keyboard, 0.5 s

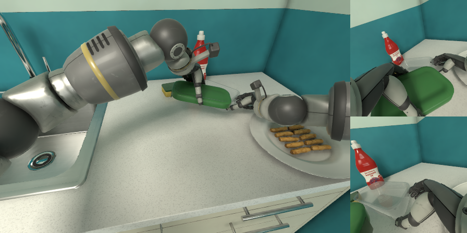R 207 309 478, -62 59 53, 65 0 76, 60, tips 13 3 104, 17 76 105, 3 76 105, -10 77 102, -23 78 91. L 77 230 420, 36 93 -4, -15 2 -99, 81, tips 13 19 99, 18 -90 104, 3 -87 105, -10 -87 102, -24 -96 80. Camera 1253, 0 61 79, 100 0 0

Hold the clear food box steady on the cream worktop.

R> a6 r1 s3 q3 L> d51 f3 w71 e7 x1
